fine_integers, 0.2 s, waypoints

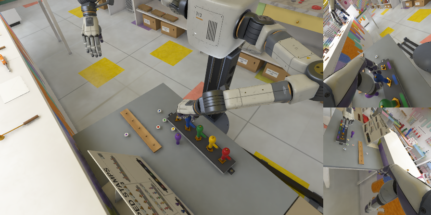R 540 -319 1113, 0 0 -100, 65 76 0, 96, tips 15 -12 123, 21 106 124, 4 106 125, -13 107 122, -28 104 102. L 481 205 961, 0 0 -100, -2 100 0, 20, tips 15 -29 124, 24 -64 126, 7 -64 125, -10 -43 56, -22 -42 51. Base. Camera 885 500 1638, -42 -48 -77, -71 70 -5
53951,-31881,111264,10787,29497,-15,9600,1497,-1204,12306,2109,10565,12424,397,10634,12532,-1252,10671,12162,-2813,10438,10222,48065,20471,96136,-324,31392,27,1992,1540,-2911,12402,2403,-6357,12566,655,-6449,12496,-998,-4292,5574,-2188,-4184,5065,0,0,0

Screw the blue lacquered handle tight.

53995,-31897,111254,10790,29503,-5,9600,1492,-1200,12307,2113,10562,12425,393,10631,12533,-1256,10666,12164,-2816,10434,10224,48110,20379,96036,7012,30597,19,502,1599,-4261,12031,2261,-5523,12338,633,-5811,12280,-1010,-4318,5566,-2114,-4101,5105,-3,16,0
